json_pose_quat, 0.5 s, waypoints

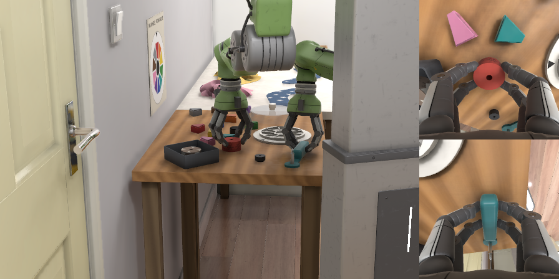R 481 -27 21, -17 11 -98, -55 -84 0, 20, tips 19 -18 146, 18 19 146, -18 19 145, -18 -18 145. L 581 153 29, 0 0 -100, 22 -97 0, 36, tips 19 27 146, 18 -25 146, -18 -27 146, -18 27 146. Base. Camera -1298 652 591, 94 -22 -28, -23 -97 -2
{"right": {"position": [0.481, -0.027, 0.021], "rotation": [0.029, -0.953, 0.286, 0.100], "gripper": 0.020, "thumb": [0.019, -0.018, 0.146], "index": [0.018, 0.019, 0.146], "middle": [-0.018, 0.019, 0.145], "ring": [-0.018, -0.018, 0.145]}, "left": {"position": [0.581, 0.153, 0.029], "rotation": [0.000, 0.994, 0.112, -0.001], "gripper": 0.036, "thumb": [0.019, 0.027, 0.146], "index": [0.018, -0.025, 0.146], "middle": [-0.018, -0.027, 0.146], "ring": [-0.018, 0.027, 0.146]}, "base": [0.000, 0.000, 0.000]}

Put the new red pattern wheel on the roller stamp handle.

{"right": {"position": [0.482, -0.027, 0.022], "rotation": [0.029, -0.953, 0.286, 0.101], "gripper": 0.006, "thumb": [0.019, 0.014, 0.129], "index": [0.019, -0.027, 0.117], "middle": [-0.017, -0.028, 0.111], "ring": [-0.017, 0.028, 0.112]}, "left": {"position": [0.578, 0.152, 0.062], "rotation": [0.001, 0.995, 0.104, 0.000], "gripper": 0.020, "thumb": [0.019, 0.018, 0.144], "index": [0.018, -0.013, 0.143], "middle": [-0.018, -0.014, 0.143], "ring": [-0.018, 0.013, 0.143]}}
